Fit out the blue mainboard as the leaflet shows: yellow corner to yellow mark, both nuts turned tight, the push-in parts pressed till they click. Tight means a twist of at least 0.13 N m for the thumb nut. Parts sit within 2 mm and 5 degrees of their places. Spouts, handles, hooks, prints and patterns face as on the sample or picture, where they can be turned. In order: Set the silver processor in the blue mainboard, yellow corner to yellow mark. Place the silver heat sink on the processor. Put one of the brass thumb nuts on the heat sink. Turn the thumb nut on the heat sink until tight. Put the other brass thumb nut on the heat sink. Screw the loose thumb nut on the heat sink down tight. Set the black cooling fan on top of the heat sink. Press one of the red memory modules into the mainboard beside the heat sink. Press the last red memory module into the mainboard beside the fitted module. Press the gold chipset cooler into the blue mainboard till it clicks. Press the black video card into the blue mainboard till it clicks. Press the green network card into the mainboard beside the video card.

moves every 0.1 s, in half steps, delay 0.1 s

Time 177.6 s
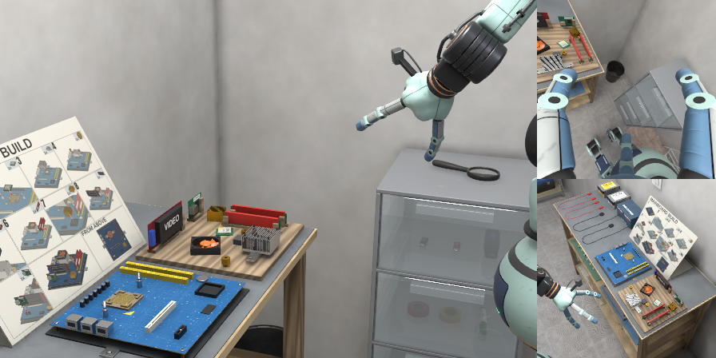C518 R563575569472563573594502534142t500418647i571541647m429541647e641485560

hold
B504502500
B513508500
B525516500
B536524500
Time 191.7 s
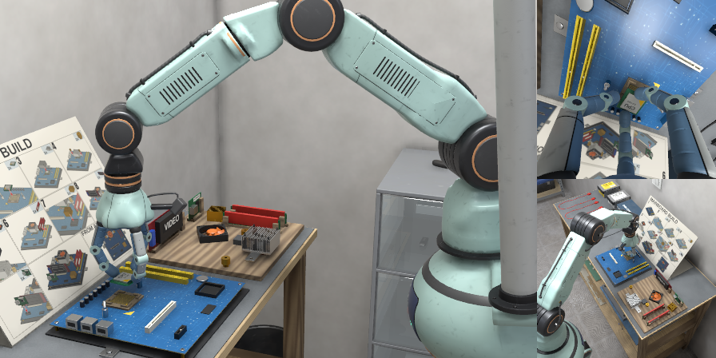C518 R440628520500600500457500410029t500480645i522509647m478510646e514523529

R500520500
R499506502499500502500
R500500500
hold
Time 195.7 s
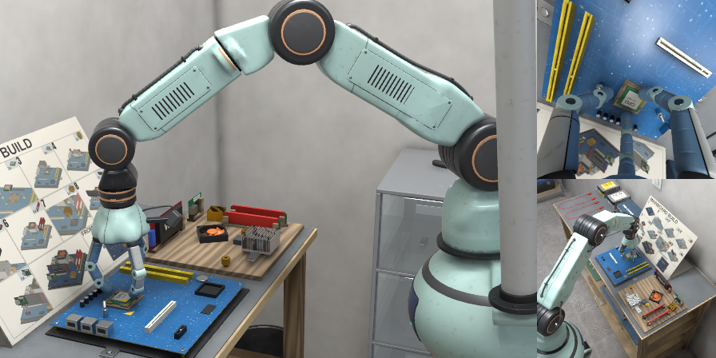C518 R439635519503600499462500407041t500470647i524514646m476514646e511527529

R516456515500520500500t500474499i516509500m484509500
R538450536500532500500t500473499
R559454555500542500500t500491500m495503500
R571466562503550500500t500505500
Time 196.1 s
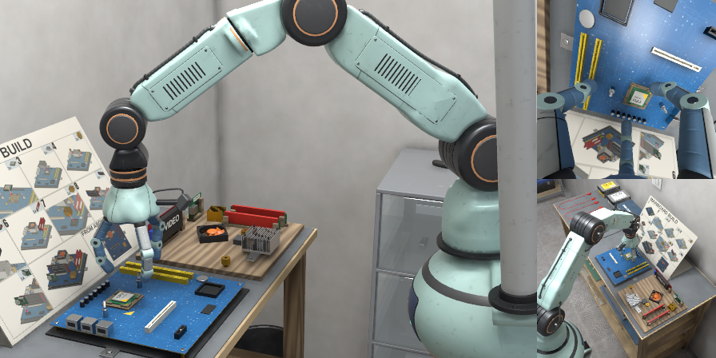C518 R444626524502600499446500416083t500443646i540523647m460523646e516520531

R575480566503556500500t500509501
R575490566500558500500
R573494566500560500500t500503500
R571498565501558498500
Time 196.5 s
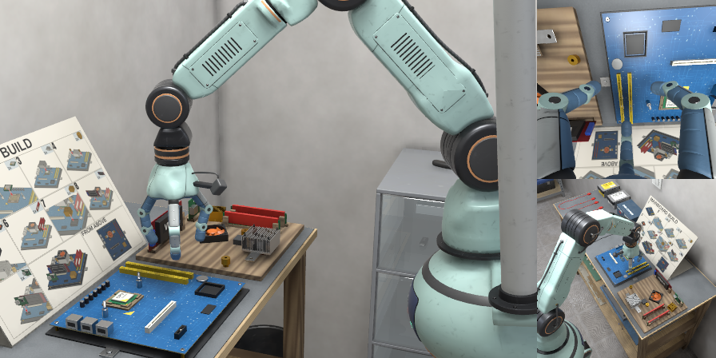C518 R461622538501600499416500445079t500451647i541523646m459524646e528508538

R572500563501558498500
R574500565501560498500
R574498567502560501500
R574498567502556501500
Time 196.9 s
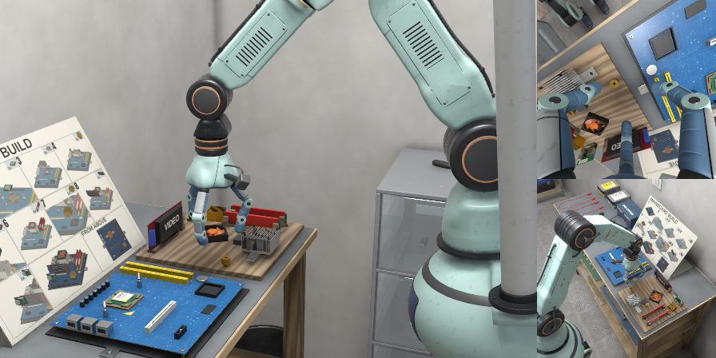C518 R476622552501600499401501487079t500452646i541524646m459524646e538500543

R574500567501554498500
R571504562501546498500
R561508554500536500500
R544520541500526500500
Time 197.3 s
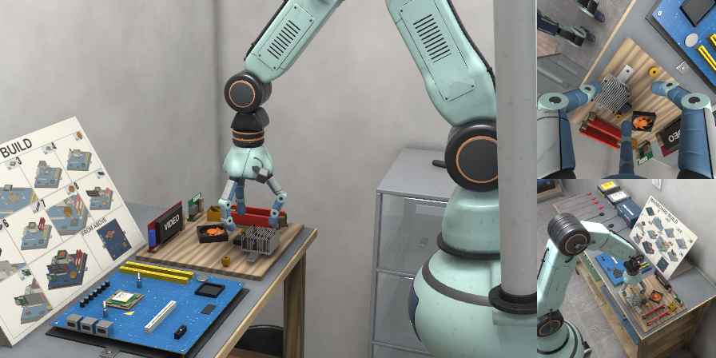C518 R490622564500600500402500521079t500452646i541524646m459524646e547495547

R527530524501518498500
R512522510
R503508503
hold
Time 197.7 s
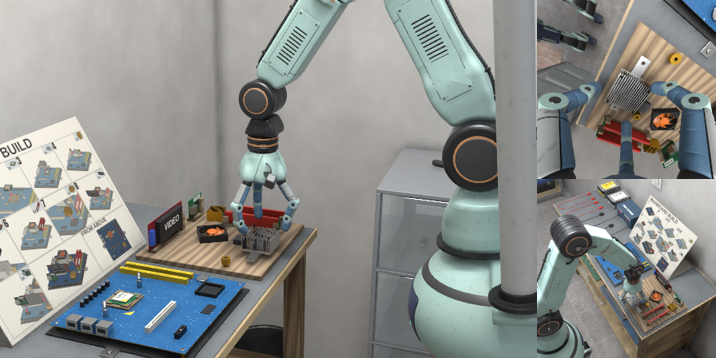C518 R497626570500600500406500535079t500452646i541524646m459524646e548496550

R500500500500500500500
hold
R498502499
R497516500
R499530502
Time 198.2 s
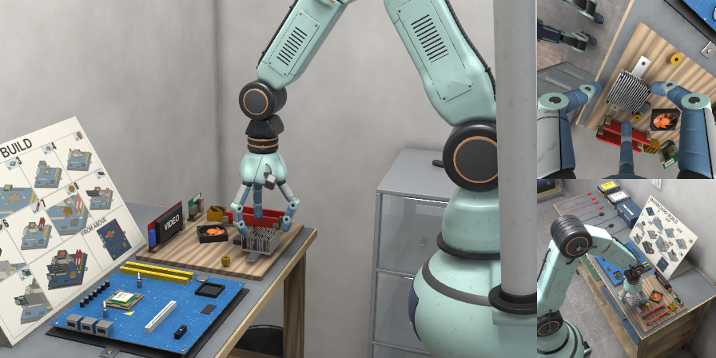C518 R497627570500600500406500535079t500452646i541524646m459524646e548496550

R499534502
R499530502
R500518500
hold
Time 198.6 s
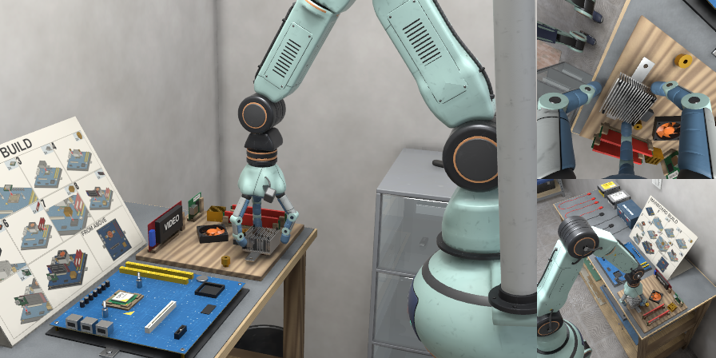C518 R497634570500600500406500535079t500452646i541524646m459524646e543499552

R500500500
hold
Rt500505500i496497500m504498500
hold
Rt500505500i496498500m504498500
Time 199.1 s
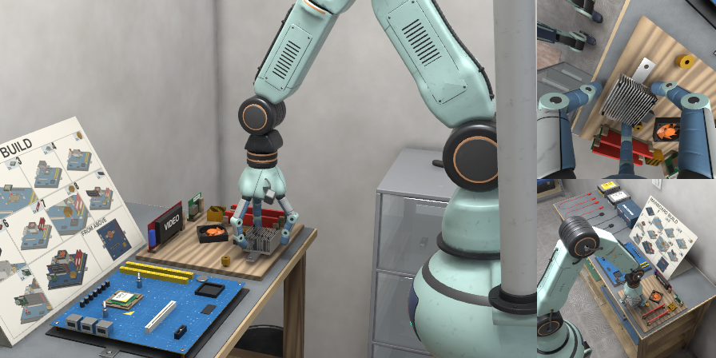C518 R497634570500600500406500535075t500455646i539522646m461523647e542499552

Rt500505500i496498500m504497500
Rt500505500i496498500m504497500
Rt500505500i500501500m500500501
Rt500505500i500501500m500501500
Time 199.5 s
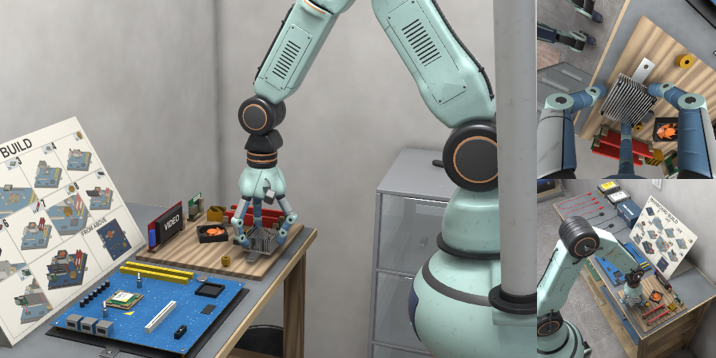C518 R497634570500600500406500535067t500460646i537521647m463521647e542499552

Rt500505500
Rt500505500
Rt500503499i494496499m507496499
Rt500511496i482489495m518489495
Rt500519493i473484490m528484490
Rt500521492i471485489m529484488
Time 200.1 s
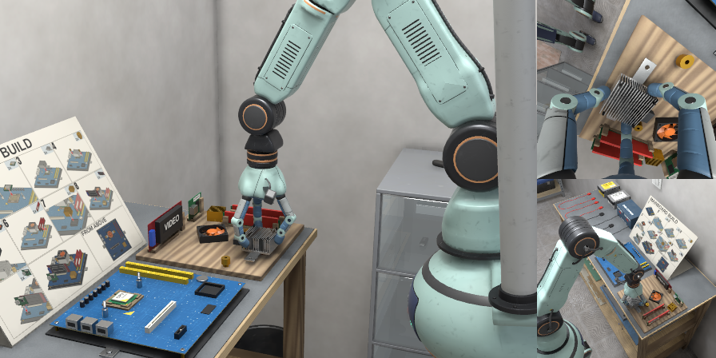C518 R497634570500600500406500535061t500466646i536520646m464520647e542499552

Rt500520493m528486489
hold
hold
R500496500
R498482499
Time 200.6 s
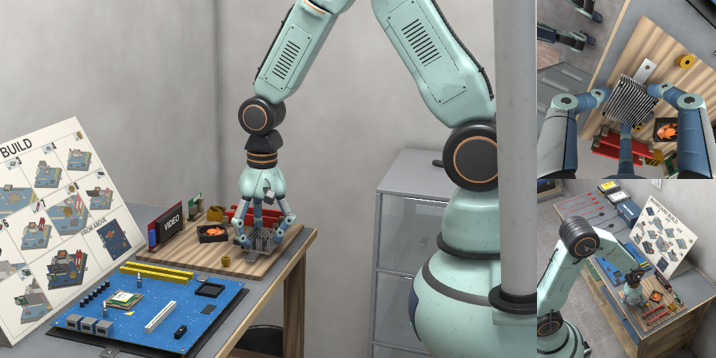C518 R497634570500600500406500535059t500468646i535520646m465518646e542499552

R497464495
R484450482
R466446465
R446456449
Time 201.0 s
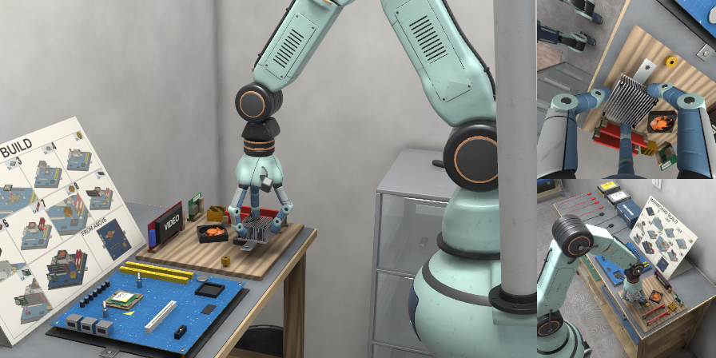C518 R495626568500600500406500535059t500468646i535520646m465518646e546497550

R432470435m528488489
R427484428
R424492429
R425496427499500502500
